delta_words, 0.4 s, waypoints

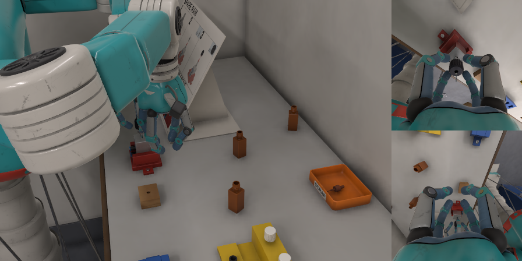R -71 391 608, -1 100 0, -91 -1 42, 26, tips 0 -19 123, 20 0 123, 0 20 124, -20 0 123. L -148 468 813, 1 100 0, 98 -1 22, 36, tips 0 25 123, 25 0 123, 0 -25 123, -25 0 123. Base. Camera 573, -2 52 85, 100 5 0

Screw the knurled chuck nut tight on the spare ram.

R right 0 tipnear 1 open 1t500500500i500500500m500501500r499500500 L left 1 down 1 ccw 51 close 3t500497500i496500500m500502500r503500500 B500500500
